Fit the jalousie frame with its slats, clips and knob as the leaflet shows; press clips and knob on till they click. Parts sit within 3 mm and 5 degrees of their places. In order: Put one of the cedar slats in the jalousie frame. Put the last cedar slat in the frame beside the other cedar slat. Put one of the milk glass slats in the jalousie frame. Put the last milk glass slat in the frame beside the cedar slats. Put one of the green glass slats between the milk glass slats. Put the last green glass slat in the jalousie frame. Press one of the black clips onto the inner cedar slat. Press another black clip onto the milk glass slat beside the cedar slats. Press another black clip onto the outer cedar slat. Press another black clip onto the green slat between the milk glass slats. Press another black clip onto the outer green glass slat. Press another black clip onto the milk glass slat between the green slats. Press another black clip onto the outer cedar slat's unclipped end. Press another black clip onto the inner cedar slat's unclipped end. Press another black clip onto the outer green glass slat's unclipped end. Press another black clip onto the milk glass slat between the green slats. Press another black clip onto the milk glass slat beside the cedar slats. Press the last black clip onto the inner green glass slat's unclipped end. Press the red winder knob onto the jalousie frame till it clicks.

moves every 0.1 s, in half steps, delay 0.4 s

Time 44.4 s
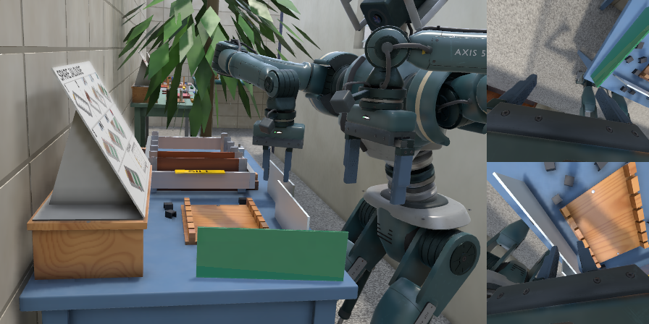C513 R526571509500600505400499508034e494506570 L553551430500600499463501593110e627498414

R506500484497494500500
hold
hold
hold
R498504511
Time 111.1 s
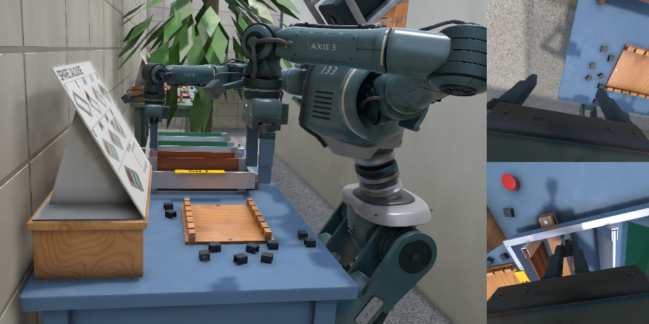C513 R435574610499600501483499599018e496520655 L509551451500600500484500599110e577499419

R501518501
R501520501
R500522500
R500524500
R500522500
R500526500
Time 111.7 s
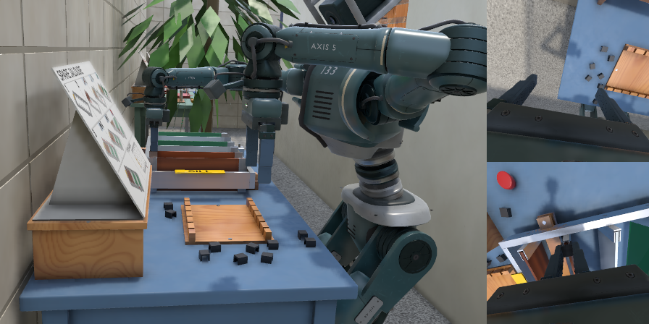C513 R436577610499600501484499599018e496521655 L509551450500600500484500599110e577499419

R500526500500500497500
hold
hold
R501512501
R500502500500500500500
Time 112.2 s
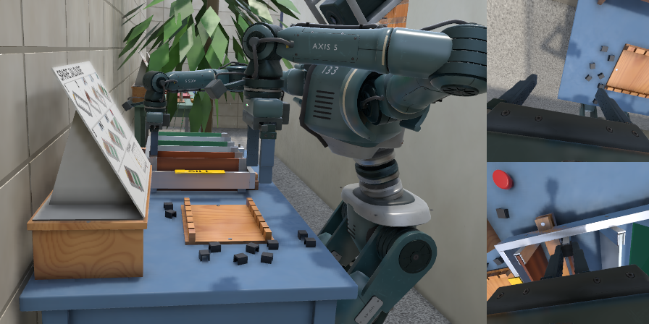C513 R436579610499600501484499599018e496522655 L509551450499600500484500599110e577499419

R500498500
R500494500
hold
hold
R500498500500500500510
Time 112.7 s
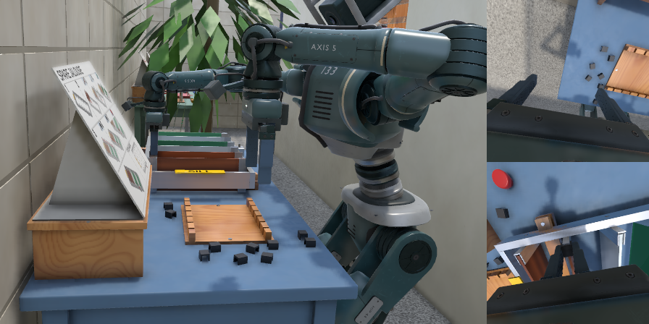C513 R436579610499600501484499599018e496522655 L509551450500600500484500599110e577499419

R501500499500500500516
hold
R500502500
hold
R500498500
R500488500
R499472499500500500540
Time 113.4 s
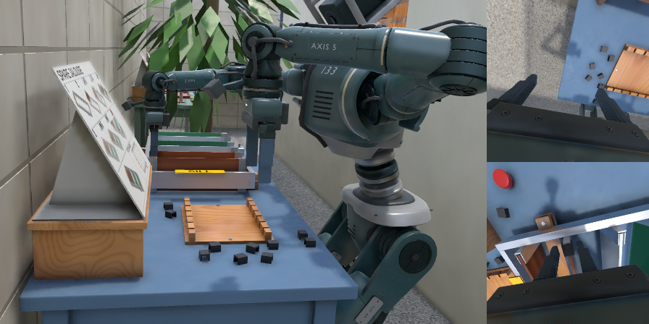C513 R436579610499600500484499599034e496522655 L509551450500600500484500599110e577499419

R495456487500504500540
R487446469500508500539
R473462438500516500500
R460486410500522500500e450484419
R454510393500526500500e447492400
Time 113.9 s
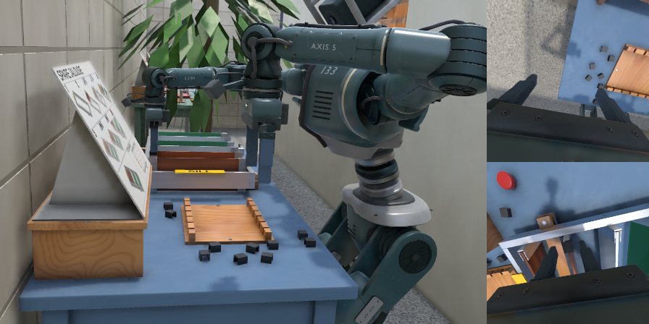C513 R435574609499600500485499599049e496520654 L509551451500600500484500599110e577499419

R456524394500526500500e453506395
R462550411500522500500e465524405
R470570432499518501500
R483582460499512501500
R492576482
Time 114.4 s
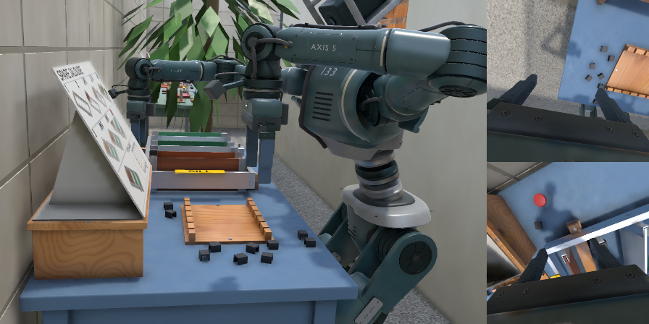C513 R425571586500600501504499600079e484518633 L509551450500600500484500599110e577500419

R497556497
R499534499
R499514499
R500506500
hold
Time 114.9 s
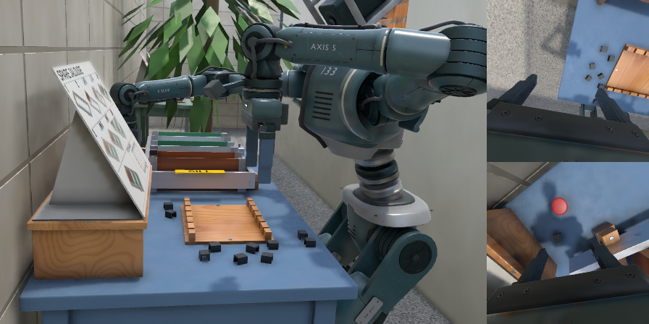C513 R421589576500600500513500599079e481526621 L509551451500600500484500599110e577499419

hold
R500512500501502501500
R503528500
R503544500501502499500
R500552500
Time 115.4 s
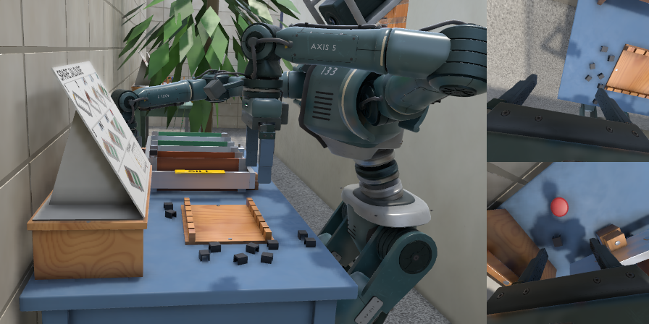C513 R421591576499600500513500599079e481527621 L509551451500600500484500599110e577499419

R500546500
R500530500500500500460
R500514500500500500460
R500504500500500500460
R500500500500500500460
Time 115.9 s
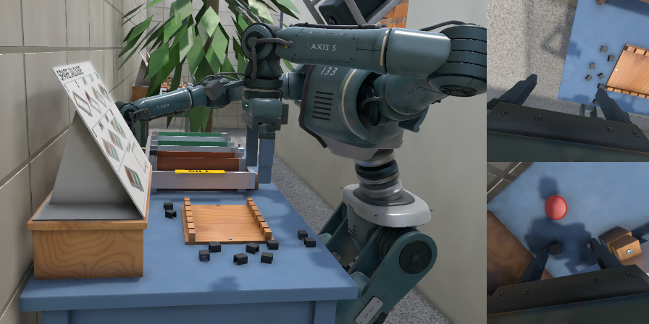C513 R421602576500600501515499599079e482533618 L509551450500600500484500599110e577499419

R499500501500500500460
R500500500500500500460
R500500500500500500460
hold
hold
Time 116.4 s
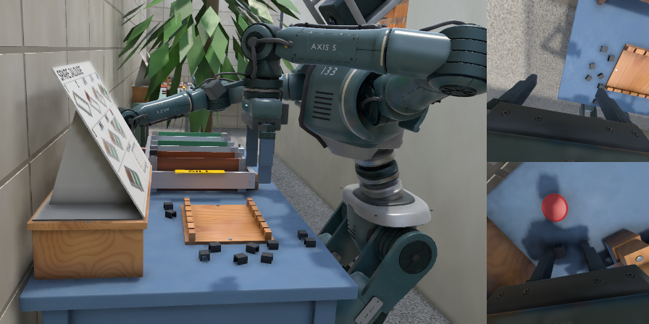C513 R421604576500600501515499599045e482533618 L509551450500600500484500599110e577499419

hold
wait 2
R500490500
R500474503
R498448509
R498430517
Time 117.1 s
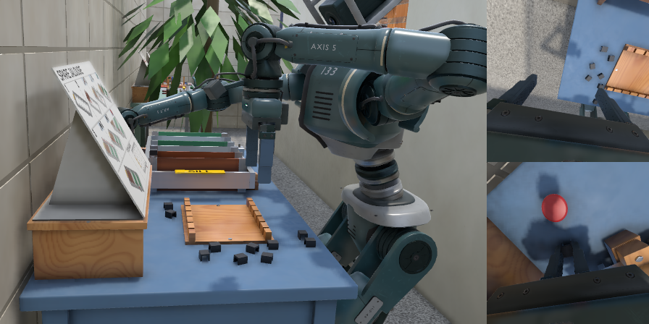C513 R421604576500600501515499599018e482533618 L509551450500600500484500599110e577499419

R496414526500500500500
R494404533
R494398530
R499404531500498500500
R511436559500490500500
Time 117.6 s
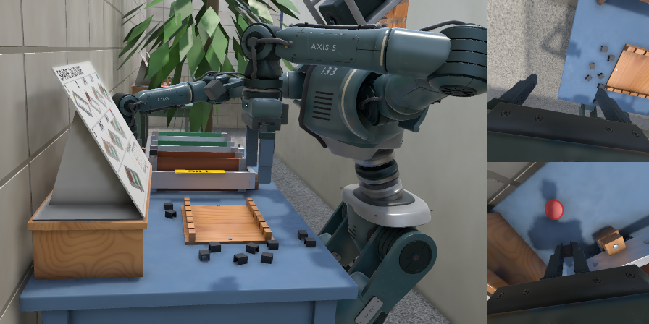C513 R421592579500600501515499599018e481529621 L509551450500600500484500599110e577499419

R523472594501484499500
R529496616501480499500
R531504620499478499500
R532506622499476499500
R532508619501478499500
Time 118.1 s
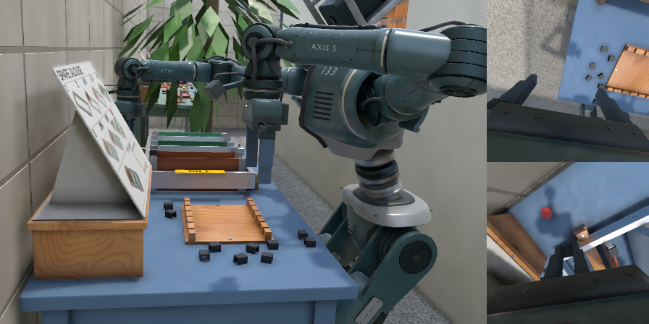C513 R422569595499600501508499600018e485517636 L509551450500600500484500599110e577499419

R527508604501480499500
R522510580500484500500
R513516548500490500500
R505520521
R500514506
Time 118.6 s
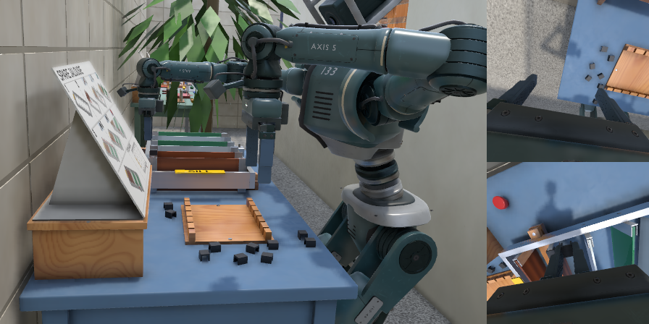C513 R430571623500600501490499599018e496518655 L509551451500600500484500599110e577499419

hold
hold
R500508500
R499516501
R499520501
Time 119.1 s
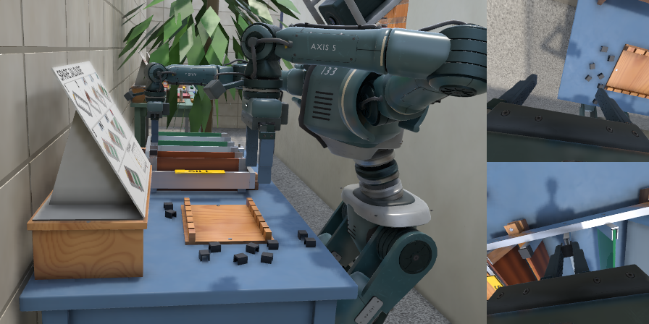C513 R432574632500600501484499599018e502520661 L509551450500600500484500599110e577499419

R500520500
R500522500
R500524500
R500524500
R501526501
R501528501
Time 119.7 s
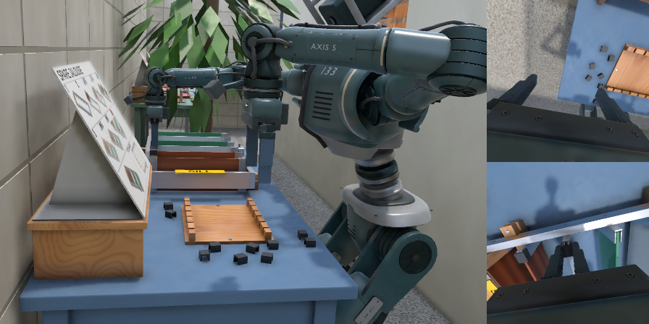C513 R432578632500600501484499599018e501521661 L509551451500600500484500599110e577499419

hold
hold
R500514500
R500502500
R500498500500500500500
R500496500
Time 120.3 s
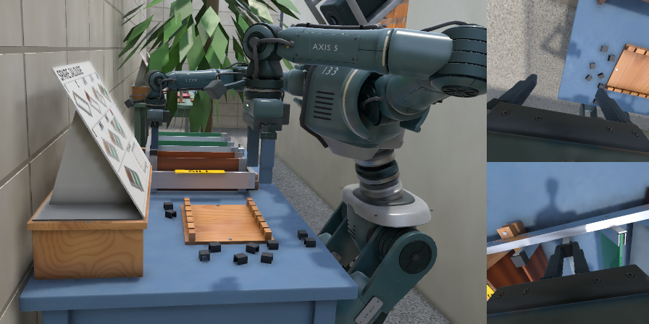C513 R432580632499600501484499599018e502522661 L509551450499600500484500599110e577499419

hold
hold
R500498500500500500510
R500500500500500500516
hold
hold
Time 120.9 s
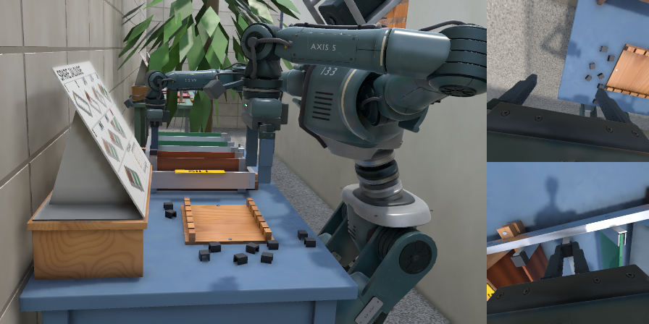C513 R432580632500600501484499599018e502522661 L509551451500600500484500599110e577499419

hold
R500498500
R500486500
R501468499e500482503
R507442490500502500500
R513428474500504497500
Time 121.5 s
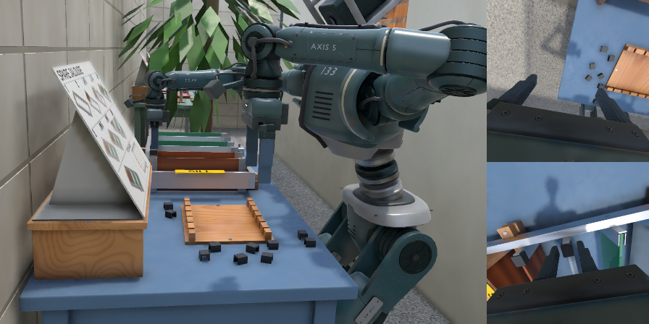C513 R432580632500600501484499599034e502522661 L509551450500600500484500599110e577499419

R531440439501510493500
R550464407502514489500
R561494388501516487500
R564514382501518487500
R564522380499520486500e467500459
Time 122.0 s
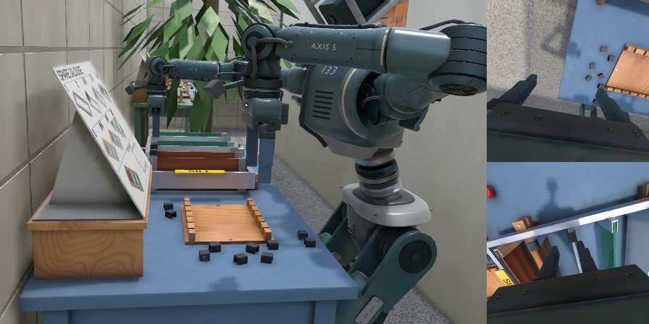C513 R434567628501600500486500599034e502518661 L509551451500600500484500599110e577499419

R565522378499520486500e467504456
R565520378499518486500e464510448
R565522381498518485500e463514442
R564522380497520486500e466514439
R564522377497520486500e466514434
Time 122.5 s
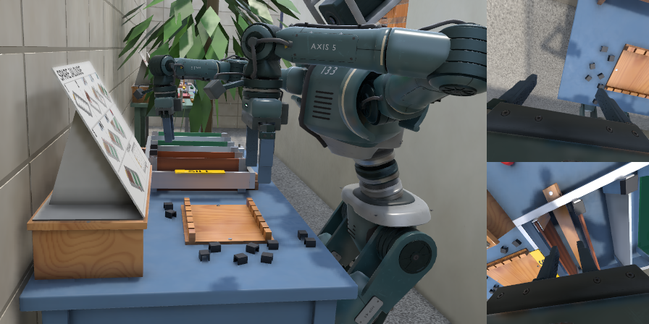C513 R450567598512599500503499600034e496517654 L509551451500600499484500599110e577499419

R564520380498518487500
R565520378498518487500
R564520377495520487500
R562520378494520486500
R562522378495520487500
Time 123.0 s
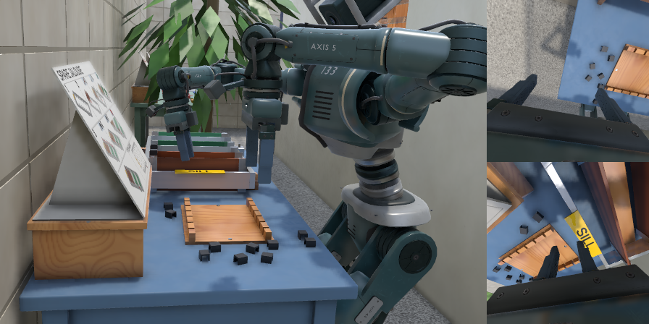C513 R470574562525597496521499598034e484520634 L509551451500600500484500599110e577499419

R564520377495520487500
R562520378494518489500
R560520378491518489500
R560520378491520489500
R560522381494520489500
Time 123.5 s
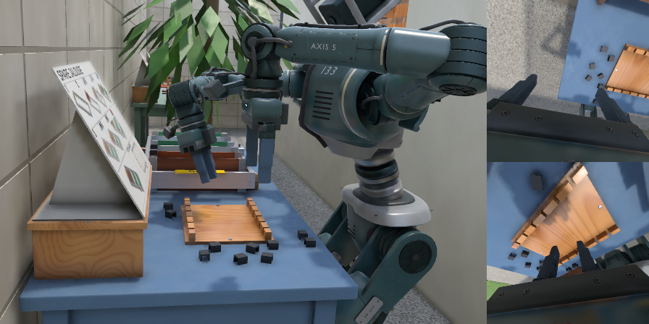C513 R487579529535593487539499592034e480527610 L509551451500600499484501599110e577499419

R548528400494516492500
R535536423494512495500
R518536457
R506530484
R499518499
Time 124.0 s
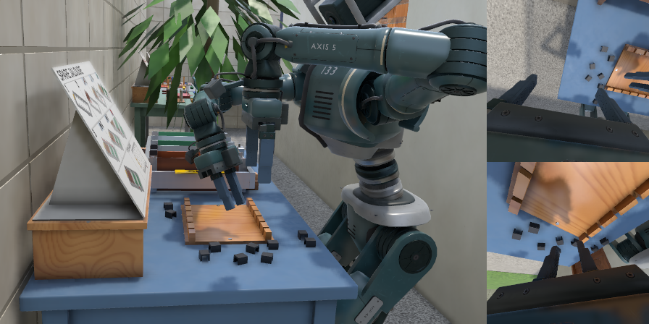C513 R503586498541588476553499585034e484534586 L509551450500600499484500599110e577499419

hold
R497502500500502500500
hold
hold
R507510495
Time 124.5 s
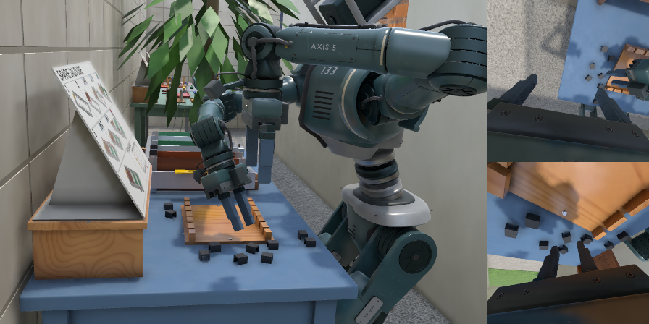C513 R505592492541587473555500583034e486538582 L509551451500600500484500599110e577499419

R512522490499500499500
R520536483
R523544483
R521540486499500501500
R514528491499500501466
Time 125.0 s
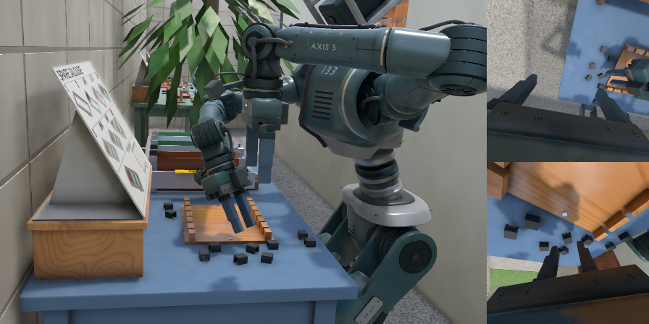C513 R506593491541587473556500583034e486538581 L509551451500600500484500599110e577499419

R507512495
R501504499
hold
hold
hold
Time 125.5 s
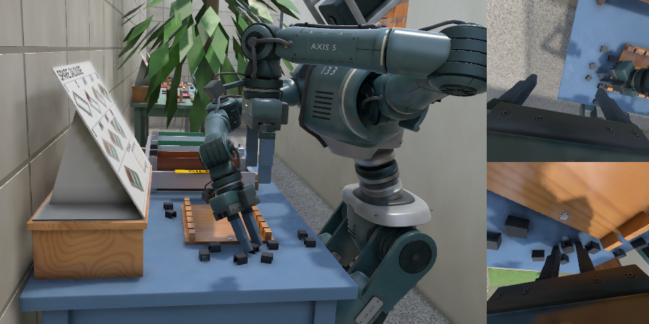C513 R511602488541587472556500583020e490543578 L509551451500600500484500599110e577499419

R496490504
R492476506
R489450506
R489426506
R492404506
R493396510501498499500
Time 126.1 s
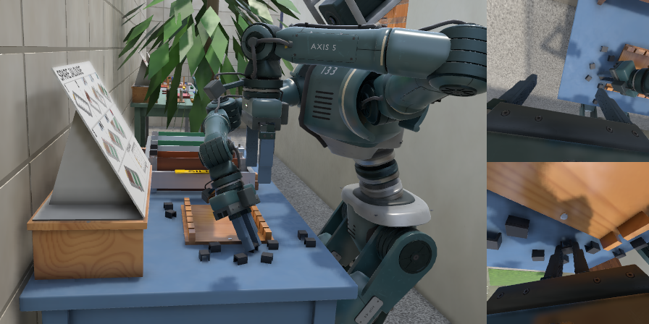C513 R510601488541587472556500583018e489543578 L509551450500600500484500599110e577499419

R483400525500494500500
R468410547500488500500
R448434575500482500500
R435454595501478499500
R427466604501478499500
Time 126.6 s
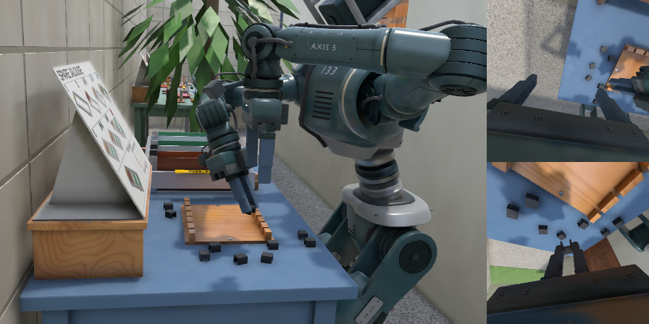C513 R507576492541587472555501584018e485529582 L509551450500600500484500599110e577499419

R426470605500476500500
R427472607500476500500
R426472608501476499500
R424472607501476499500
R424472607500476500500
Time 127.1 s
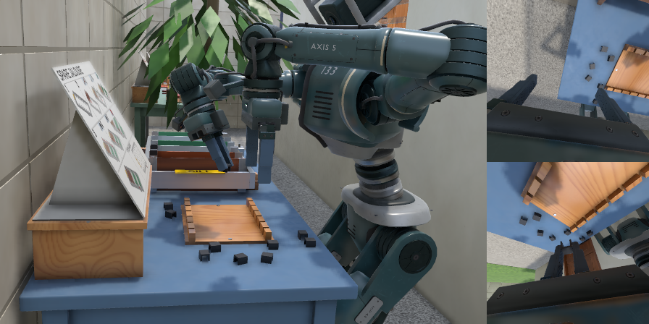C513 R492563513545587479540501591018e481524596 L509551451500600500484500599110e577499419

R426474605501476501500e505458545
R424474607501476501500e506432535
R423472608500476500500e510424528
R424472607500476500500e510430512
R424472607501476501500e511438499
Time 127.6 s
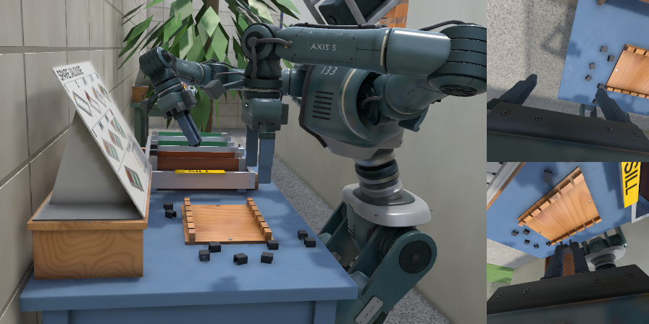C513 R471555545549587491517501598018e480518614 L509551451500600500484500599110e577499419

R424476607501476501500e509456490
R428496600501478501500e502480480
R435524589501480501500e496504475
R455564564501484501500e491526483
R476594535501490501500
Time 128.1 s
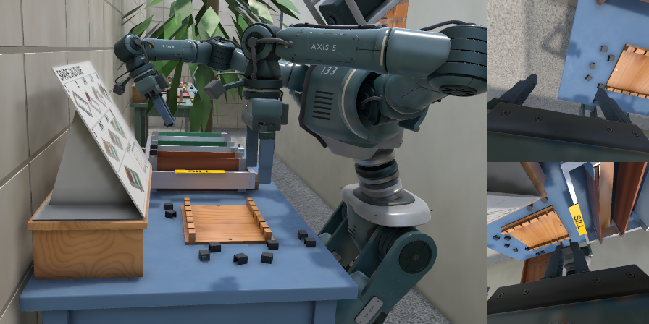C513 R452548571550587501498501600018e482503618 L509551451500600500484500599110e577499419

R491602513
R497590503
R500564500
R500540500
R500518500
